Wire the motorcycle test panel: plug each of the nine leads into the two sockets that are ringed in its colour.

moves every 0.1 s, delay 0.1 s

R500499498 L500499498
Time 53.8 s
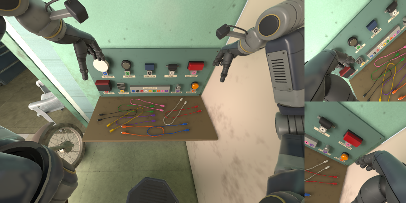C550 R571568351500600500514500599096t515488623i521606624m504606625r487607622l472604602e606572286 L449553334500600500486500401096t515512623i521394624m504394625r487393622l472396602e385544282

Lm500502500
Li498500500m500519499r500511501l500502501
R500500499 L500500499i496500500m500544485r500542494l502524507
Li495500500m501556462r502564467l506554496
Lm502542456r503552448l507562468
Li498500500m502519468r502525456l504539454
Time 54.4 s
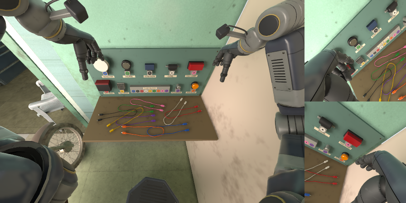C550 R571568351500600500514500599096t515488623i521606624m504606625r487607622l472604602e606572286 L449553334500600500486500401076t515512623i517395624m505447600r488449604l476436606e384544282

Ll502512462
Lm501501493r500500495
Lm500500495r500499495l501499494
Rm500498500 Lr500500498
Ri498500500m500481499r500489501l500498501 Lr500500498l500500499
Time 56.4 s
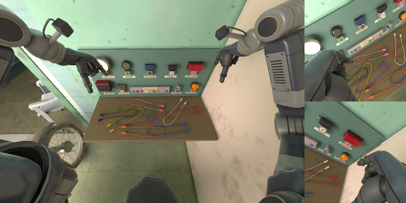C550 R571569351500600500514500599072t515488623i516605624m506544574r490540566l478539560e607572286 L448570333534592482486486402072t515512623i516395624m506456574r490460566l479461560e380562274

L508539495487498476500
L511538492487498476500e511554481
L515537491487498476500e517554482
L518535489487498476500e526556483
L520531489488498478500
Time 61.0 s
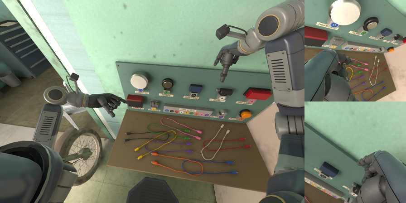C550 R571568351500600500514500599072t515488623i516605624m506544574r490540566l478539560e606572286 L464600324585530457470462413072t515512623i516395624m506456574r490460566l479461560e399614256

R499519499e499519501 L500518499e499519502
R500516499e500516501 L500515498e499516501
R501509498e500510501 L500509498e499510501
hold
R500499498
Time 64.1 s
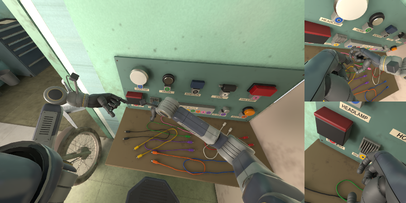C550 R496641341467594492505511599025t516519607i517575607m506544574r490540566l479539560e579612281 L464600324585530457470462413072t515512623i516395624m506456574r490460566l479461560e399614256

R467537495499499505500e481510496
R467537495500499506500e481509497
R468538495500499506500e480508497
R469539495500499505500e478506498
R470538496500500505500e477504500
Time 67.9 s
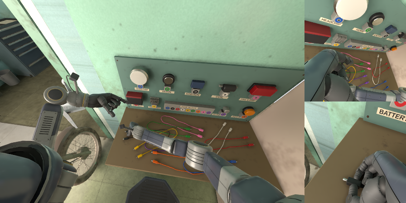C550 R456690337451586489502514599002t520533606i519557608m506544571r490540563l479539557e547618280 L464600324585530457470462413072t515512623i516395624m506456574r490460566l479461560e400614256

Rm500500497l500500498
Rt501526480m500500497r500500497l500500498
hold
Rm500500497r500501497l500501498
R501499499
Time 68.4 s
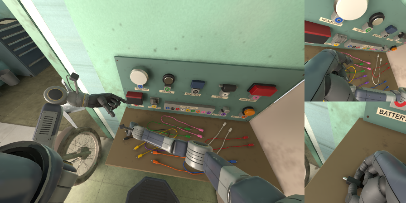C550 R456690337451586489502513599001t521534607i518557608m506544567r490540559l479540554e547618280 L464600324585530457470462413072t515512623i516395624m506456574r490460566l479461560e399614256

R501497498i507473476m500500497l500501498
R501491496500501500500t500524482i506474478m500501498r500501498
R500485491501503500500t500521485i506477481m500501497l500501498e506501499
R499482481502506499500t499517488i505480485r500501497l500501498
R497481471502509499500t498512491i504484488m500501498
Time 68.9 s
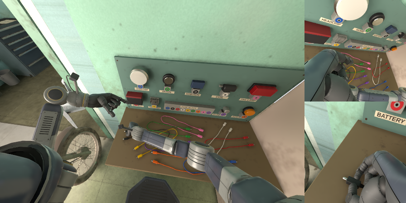C550 R456685334451587492506513599002t521534607i518557608m506545563r490542556l478541551e549619279 L464600324585530457470462413072t515512623i516395624m506456574r490460566l479461560e400614256

R495482459503513499500t498512492i504484489r499501499l500501499
R493485451505517499500t498515489i504481486r499502500
R493491448505519498500t499518488i505479484m500500501l500500501e483509483
R494497449505518498500t500521485i506477481r500501501e478504488
R495506457505516498500t500524483i506475478e476501490
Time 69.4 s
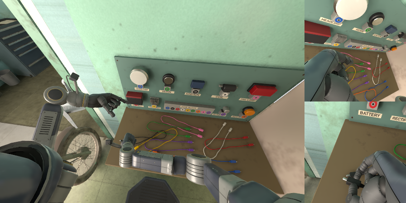C550 R453678312454588512534505594002t520534606i519557608m506545562r490543555l478542550e546625270 L464599324585530457470462413072t515512623i516395624m506456574r490460566l479461560e400614256

R496513466504513499500t501526480i507473475e475499491
R498517479502509499500t500525482i506474477
R500518489501505499500t499521485i505477481m500500499r500500499l500500499
R500517496t499517489i505480485m500501498r500501498l500501498
R501513498t498512492i503483488l500501499
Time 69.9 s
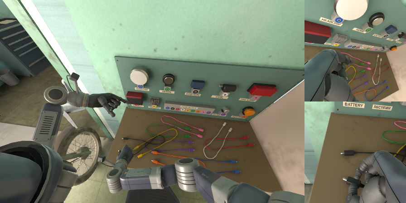C550 R452686300459588524550499587002t520534607i519557609m506545562r490543555l478542550e536625265 L464600325585530457470462413072t515512623i516395624m506456574r490460566l479461560e400614256

R501508499t498510493i503485490l501500500
R501505498i503485489m500499501r500500501
hold
hold
hold
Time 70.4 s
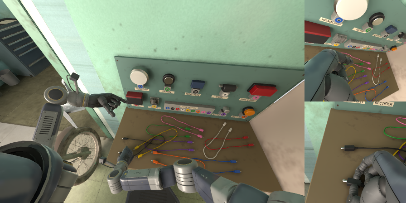C550 R452690300459588524550500587002t518534606i520557609m506545561r490544555l478542550e534625264 L464600324585530457470462413072t515512623i516395624m506456574r490460566l479461560e400614256

Rt500506497i501492495
Rt500500501i499500500
Rt500498500i500501500
Rt500497500i499503500
Rt500496500i500504500
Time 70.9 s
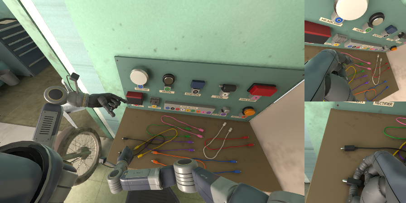C550 R452689300459588524550500587004t518533607i519559609m506545562r490544555l478542550e534625264 L464600324585530457470462413072t515512623i516395624m506456574r490460566l479461560e400614256

Rt500492500i499510499m500499503r500499502l500499502
Rt498487500i498515499m500498507r500498505l500498503
Rt499490500i498512499m500499508r500496505l501498506
Rt499495500m500499507r500499504l501497505
Rm500500506r500500502l501499505
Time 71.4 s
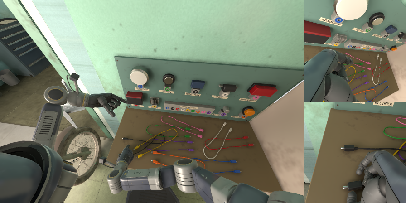C550 R452690300459588524550500587024t517519606i517574608m506543569r490541560l478540554e534625264 L464600324585530457470462413072t515512623i516395624m506456574r490460566l479461560e400614256

Ri499500500r500500502l500499504
Rr500500502l500500503
Rm500500501
Rr500500502
R501497500
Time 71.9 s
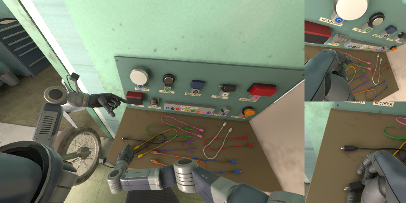C550 R452690300459588524550500587024t517519606i516574608m506543574r490541563l478539559e534625264 L464600325585530457470462413072t515512623i516395624m506456574r490460566l479461560e400614256

R501494500r500500502
R501491498
R503489497r500500502
R507488496r500499501
R511487493
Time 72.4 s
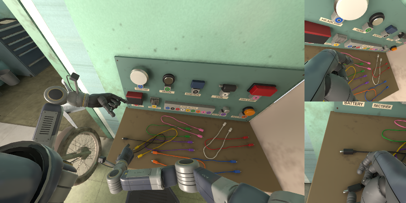C550 R453686299459588524550500587024t517519606i516574608m506543574r490541566l479539559e536625264 L464600324585530457470462413072t515512623i516395624m506456574r490460566l479461560e400614256

R512488492
R510491493
R507494495
hold
hold
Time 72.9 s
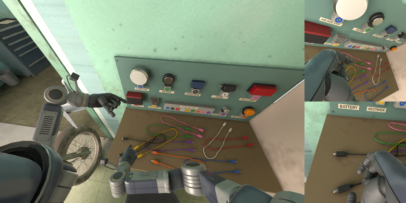C550 R457681296459588524550500587024t517519606i516574608m506543574r490540566l479539559e542628262 L464600325585530457470462413072t515512623i516395624m506456574r490460566l479461560e399614256

hold
hold
L505495495502501500500
L510490492505502500500
L516483487510503500500
L522476482514504499500
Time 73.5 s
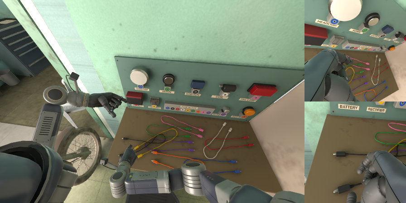C550 R457681296459588524550500587024t517519606i516574608m506543574r490540566l479539559e542628262 L467597323585532457468467411072t515512623i516395624m506456574r490460566l479461560e400614256

L527470476518505499500
L530467473520505498500
L528469473519505498500e502502502
L523474475517504498500e500500502
L516482481513502499500e501501501
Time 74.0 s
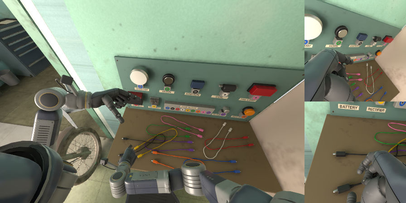C550 R457681297459588524550500587024t517519606i516574608m506543574r490540566l479539559e542628262 L480582310582544463459498409072t515512623i516395624m506456574r490460566l479461560e402616257

L510489488508501499500
L506494493
hold
hold
hold
R502495503500498501500 L501500499501500500500
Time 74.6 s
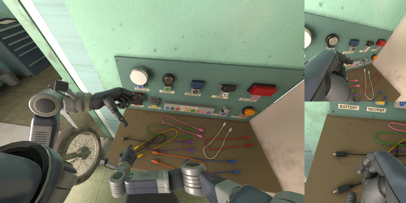C550 R457681297459588524550500587024t517519606i516574608m506543574r490540566l479539559e542628262 L484578306582547466458508409072t515512623i516395624m506456574r490460566l479461560e402616258

R503491508501496501500e510500503
R506489517501492501500e517501503
R508489526501488501500e524502501
R510493536502485501500e527502500
R509499542502483501500e525500502
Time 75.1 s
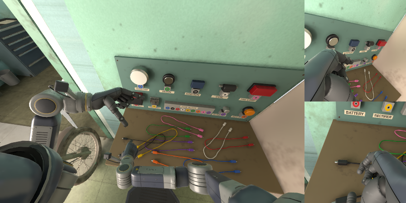C550 R459677304455587520539500592024t517519606i516574608m506543574r490540566l479539559e549629263 L484578306582547467458509410072t515512623i516395624m506456574r490460566l479461560e402616258

R507507538502484502500e519498506
R504511532502486502500
R501512521501490501500
R500509511501494501500
R500505504501497500500
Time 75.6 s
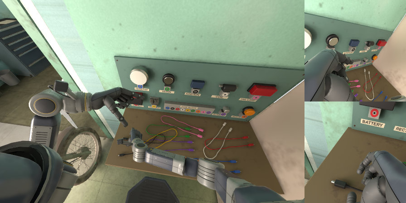C550 R461680322449586509514497599024t517519606i516574608m506543574r490540566l479539559e557627266 L484578306582547467458509410072t515512623i516395624m506456574r490460566l479461560e402616257

hold
hold
hold
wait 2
R497503499t500504500i501495500
R492507500500501500500
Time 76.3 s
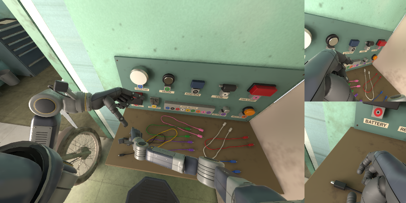C550 R461682323449586508511497599024t517519606i516574608m506543574r490540566l479539559e558627267 L484578306582547467458509410072t515512623i516395624m506456574r490460566l479461560e402616257

R488510500i501495500
R486512500500501500500i500495500
R490512500t500503500i500495500
R496510500i500495500
R500508499t501503500i501495500
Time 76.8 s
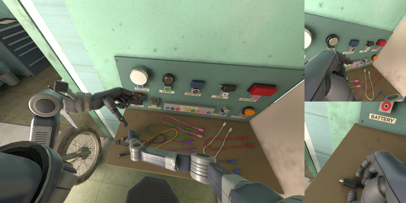C550 R455688324449586509512497599016t517524607i517567608m506543574r490540566l479539559e550625270 L484578306582547467458509410072t515512623i516395624m506456574r490460566l479461560e402616257

R501505499t501503500i501495500
R501503499t501504500i501495500
Ri501495500
R501501500500501500500t499504500i500495500
R501501500t499504500i500495500
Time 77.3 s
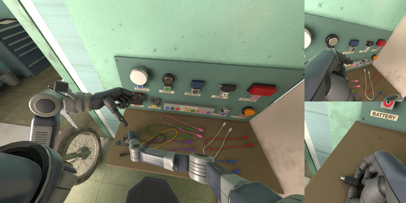C550 R454690324449586509512497599007t519529606i519559608m506543574r490540566l479539559e549625271 L484578306582547467458509410072t515512623i516395624m506456574r490460566l479461560e402616258

Rt499504500i500495500
Rt500505498i501494497
Rt501517491i504484489m500500498r500501498l500501498
Rt503527482i506475479m500500497r500500497l501500497
Rt503530478i507472475m500500497l501501497
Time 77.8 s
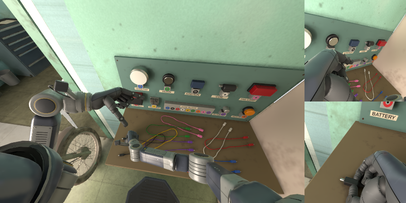C550 R454690324449585509513497599002t518532606i518556609m506543573r490540566l478539559e549625270 L484578306582547467458509410072t515512623i516395624m506456574r490460566l479461560e402616258

Rm500500497r500500497l501501498
Rm500500497r500500497l500500498
Rt503529478m500500497l500500498
Rm500500497r500500497l500500498
R501499500
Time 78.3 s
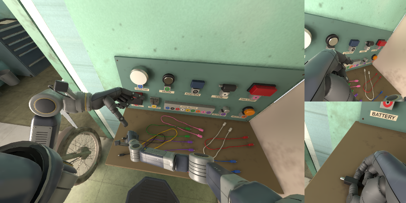C550 R454690324449585509513497599001t519534607i519557609m506543568r491540561l479540555e549625270 L484578306582547467458509410072t515512623i516395624m506456574r490460566l479461560e402616258

R501496499m500500497r499501497l500501498
R502489499500501501500
R502480498499502501500t502525481i506473477m500500497r500501498l500501498e506499501
R504469497498506502500t502522485i506476482m500500497r500501497l500501498e507499501
R506460497497510504500t501518488i504479485e507501498
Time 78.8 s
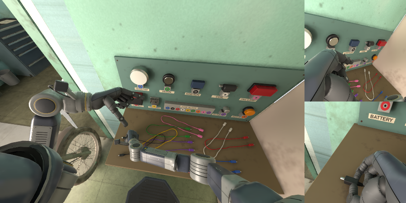C550 R455686324449585509515498599001t519534607i519557609m507543564r490541557l478541552e551625270 L484578306582547467458509410072t515512623i516395624m506456574r490460566l479461560e402616257

R511455495496515506500t501515490i504481487m500501498l500501498e506504494
R516452495495518506500t501518488i505479485m500502499r500502499e505504493
R523454496495519507500t501521485i505477482l500501500e506505491
R530458497495520508500t502524483i506475480m500501501r500501500l500500501
R538463499494521507500t502527480i507473476
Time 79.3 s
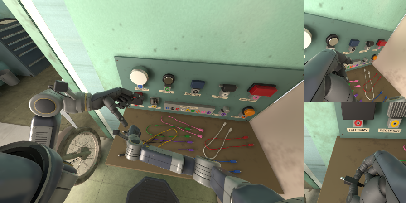C550 R461662322444581518541508591002t519534607i518557609m507545562r490543555l478542550e554627267 L484578306582547467458509410072t515512623i516395624m506456574r490460566l479461560e402616257

R543468501494520507500t503529477i508471473
R547476503494520508500
R550483505494521508500
R552489507495521507500e509506478
R553494508495520507500e508505478
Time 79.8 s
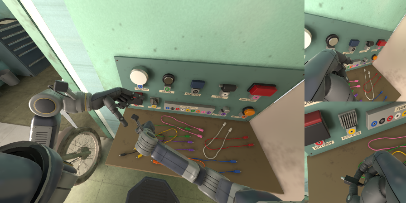C550 R484646324442575531569526568002t519534607i518557609m506545563r490543555l478542551e559631256 L484578306582547467458509410072t515512623i516395624m506456574r490460566l479461560e402616258

R553500511494520507500
R552506513494520507500t502527479i507471475
R549512516494520507500t501523483i506474479m500500499r499501499l500500499
R546516518495520507500t500519487i505477483m500501498
R542521521495520507500t500515490i504481487
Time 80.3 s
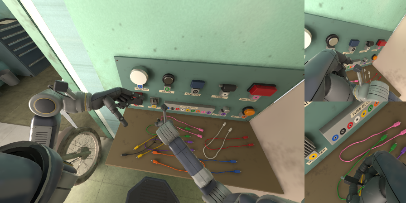C550 R512647332446571544584542535002t519535607i518557609m506545562r490543555l478542550e561633245 L484578306582547467458509410072t515512623i516395624m506456574r490460566l479461560e402616258

R538525524494520507500t499514491i503483488m500500499
R531527528494520507500t500515490i504481487m500499501r500500501
R525528530495518506500t500518488i504479485l501500501
R517524528496514505500t502521486i505477482
R511518524498511504500t502524483i506475479m500500501
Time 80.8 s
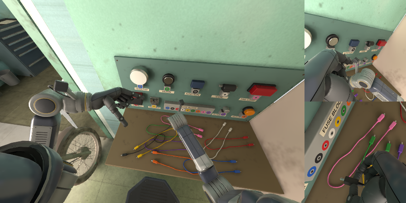C550 R531661347455570555584555498002t519534607i519557609m507545562r490544555l477542550e563632251 L484578306582547467458509410072t515512623i516395624m506456574r490460566l479461560e402616258

R506510517499506502500t503527480i507473476
R503504510499502501500t503529478i507471473
R501500504500501500500t503527479i507472475
R501499500t502524483i506474479m500500499r500500499l500500499
Rt501520487i505477483m500501498r500501498
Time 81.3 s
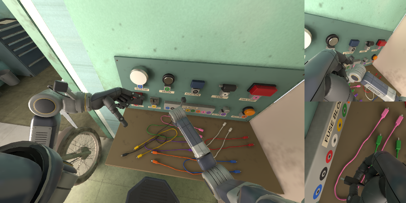C550 R535667356459570558581558488002t519534607i518557609m507545562r490544556l478542551e564629259 L484578306582547467458509410072t515512623i516395624m506456574r490460566l479461560e402616257

Rt500516490i504481487
Rt500514491i503483488
Rm500499501r500500501
R500500499
R500500498
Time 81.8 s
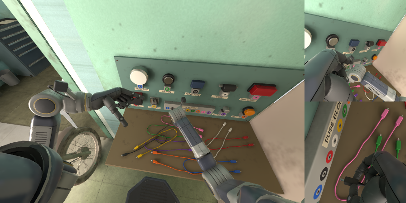C550 R535666356459570558581558488002t518534607i519557609m507546561r490544554l478542549e564629259 L484578306582547467458509410072t515512623i516395624m506456574r490460566l479461560e402616257

R500500498
Rt501514492m500500501r500499500l501499501
hold
hold
R501499505498502500500e504494512
R502499511496503501500
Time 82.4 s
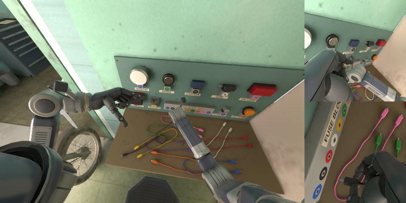C550 R534667356459570558581558488002t518534607i520557609m507545562r490543555l478541550e564629259 L484578306582547467458509410072t515512623i516395624m506456574r490460566l479461560e402616257

R503498517495505501500t501516491i503482487
R503498518495505501500t501514492i502483488
R502497515496504500500i503483488
R502498510498502500500
R501498506
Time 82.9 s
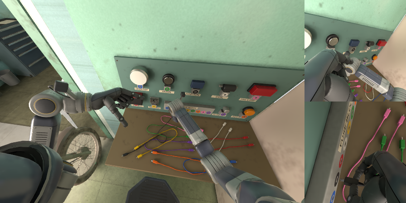C550 R535667364463574555579557477002t518534607i519557609m507545563r490543555l478541550e564624271 L484578306582547467458509410072t515512623i516395624m506456574r490460566l479461560e402616257

R502499504500501500500
R502499503500501500500t502517490i504480486
Rt503520487i505478483
Rt504523485i506476480
Rt504525482i506474477
